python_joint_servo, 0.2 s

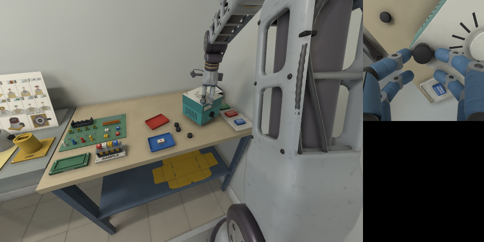R joints 16 22 98 0 59 14, 830 -150 170, 0 0 -100, 86 -50 0, 33, tips 19 -24 146, 18 24 147, -18 23 146, -18 -23 146. Torso joints 319. Base. Head -19 39. Camera 321 162 503, 74 -26 -63, -33 -94 0
arm.servo_j([0.282, 0.386, 1.716, 0.002, 1.038, 0.244])
arm.gripper.move(0.033)
arm.move_thumb(0.019, -0.024, 0.146)
arm.move_index(0.018, 0.024, 0.147)
arm.move_middle(-0.018, 0.023, 0.146)
arm.move_ring(-0.018, -0.023, 0.146)
torso.move(0.319)
base.move(0.000, 0.000, 0.000)
head.move(-0.334, 0.677)

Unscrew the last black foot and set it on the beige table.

arm.servo_j([0.273, 0.369, 1.744, 0.001, 1.027, 0.734])
arm.gripper.move(0.032)
arm.move_index(0.018, 0.025, 0.147)
arm.move_middle(-0.018, 0.024, 0.146)
